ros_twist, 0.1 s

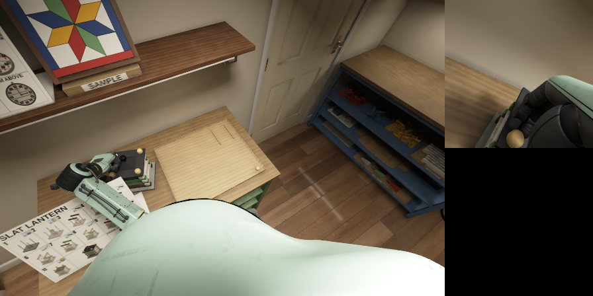R 593 325 187, 1 0 -100, 99 -15 1, 24, tips 17 34 148, 31 78 150, 8 77 149, -13 49 72. Base. Camera 97 -23 936, 52 -18 -83, -33 -95 0

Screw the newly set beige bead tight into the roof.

twist: {linear: {x: 0.000, y: 0.000, z: 0.000}, angular: {x: 0.00, y: 0.00, z: 0.00}}
gripper: {position: 0.024}
thumb: {thumb_x: 0.010, thumb_y: -0.001, thumb_z: -0.001}
index: {index_x: 0.000, index_y: 0.000, index_z: 0.000}
middle: {middle_x: 0.000, middle_y: 0.000, middle_z: 0.000}
ring: {ring_x: 0.000, ring_y: -0.005, ring_z: 0.011}
cmd_vel: {linear: {x: 0.000, y: 0.000}, angular: {z: 0.00}}
